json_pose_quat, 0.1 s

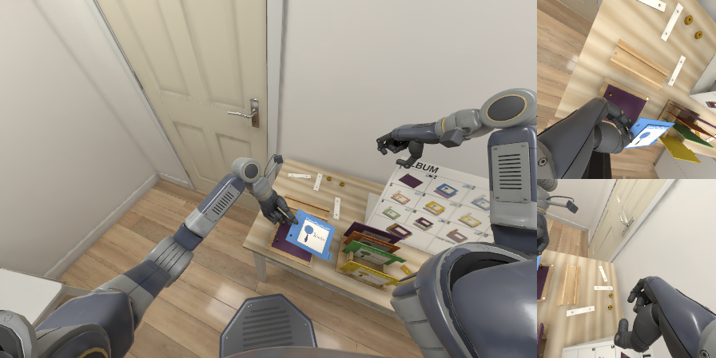R 442 -418 301, 0 0 -100, 91 42 0, 19, tips 17 23 106, 17 70 107, 6 44 74, -10 40 66, -21 39 60. L 361 -129 136, -69 -64 -34, -40 -5 92, 0, tips 15 -42 124, 23 -55 125, 6 -54 125, -10 -42 56, -22 -41 51. Base. Camera 109 -12 675, 63 -8 -77, -13 -99 0
{"right": {"position": [0.442, -0.418, 0.301], "rotation": [0.000, -0.536, -0.844, -0.001], "gripper": 0.019, "thumb": [0.017, 0.023, 0.106], "index": [0.017, 0.070, 0.107], "middle": [0.006, 0.044, 0.074], "ring": [-0.010, 0.040, 0.066], "little": [-0.021, 0.039, 0.060]}, "left": {"position": [0.361, -0.129, 0.136], "rotation": [0.550, 0.706, -0.413, -0.170], "gripper": 0.000, "thumb": [0.015, -0.042, 0.124], "index": [0.023, -0.055, 0.125], "middle": [0.006, -0.054, 0.125], "ring": [-0.010, -0.042, 0.056], "little": [-0.022, -0.041, 0.051]}, "base": [0.000, 0.000, 0.000]}

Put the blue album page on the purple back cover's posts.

{"right": {"thumb": [0.017, 0.024, 0.106], "index": [0.017, 0.071, 0.107]}, "left": {"position": [0.374, -0.111, 0.115], "rotation": [0.544, 0.721, -0.365, -0.226], "thumb": [0.016, -0.054, 0.119], "index": [0.022, -0.049, 0.123], "middle": [0.005, -0.048, 0.122], "little": [-0.021, -0.041, 0.052]}}
